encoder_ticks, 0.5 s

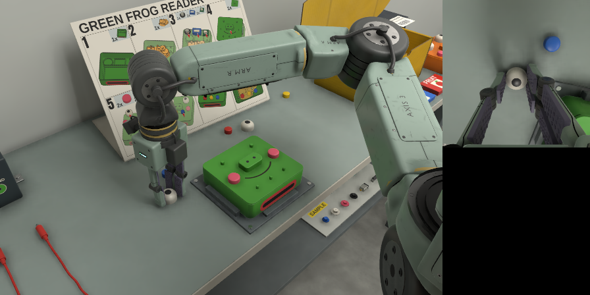R joints 39 106 -85 112 -73 89 55, 650 145 21, 0 0 -100, 32 -95 0, 30. Torso joints 546. Camera 162 342 555, 64 -42 -64, -56 -83 -1
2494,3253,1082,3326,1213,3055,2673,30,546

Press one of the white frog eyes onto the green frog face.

2571,3287,1181,3323,1282,3128,2629,19,546
